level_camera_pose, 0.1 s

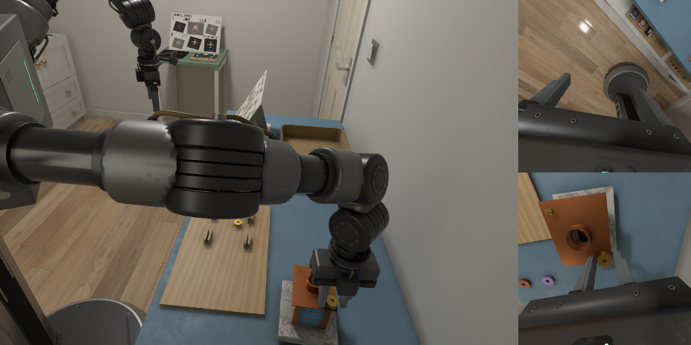R 181 541 369, 0 100 0, 100 0 -1, 31. L -342 435 1052, 0 100 0, 40 0 -92, 110. Base. Camera 667, 4 56 83, 100 -7 0
R545635342500600500600500499031 L415609513500600500540500408110 B500500500

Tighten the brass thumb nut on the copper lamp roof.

R545635342500600500599500517031
